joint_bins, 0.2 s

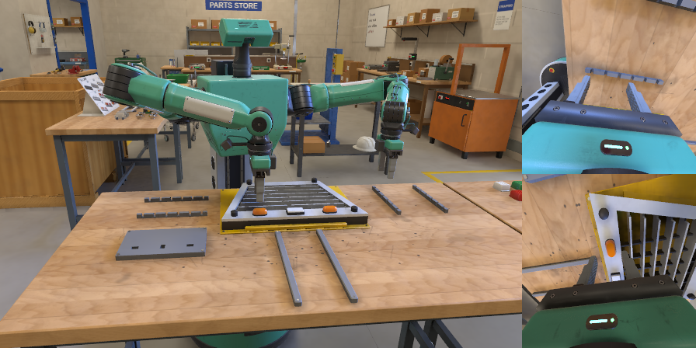R joints 111 31 -112 103 -75 76 -8, 565 -115 104, 0 0 -100, -97 25 0, 46. L joints 118 71 -120 117 96 -83 -62, 490 390 88, 0 0 -100, 97 -26 0, 70. Torso joints 586. Base. Camera 1454 -451 509, -88 34 -34, 35 94 1

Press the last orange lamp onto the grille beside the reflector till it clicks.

132 138 130 122 132 137 113 162 128 128 128 128 128 128 128 161 128 128 128 128
